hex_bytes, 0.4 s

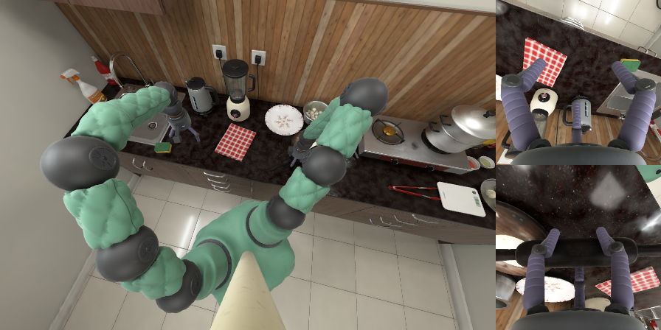R 277 883 432, 0 100 -1, -53 -1 -85, 64. L -277 648 444, 0 100 0, -84 0 -54, 102. Camera 976, 0 91 41, 100 0 0

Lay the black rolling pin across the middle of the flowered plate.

7136C87D98337DA94E834800800800800800800000
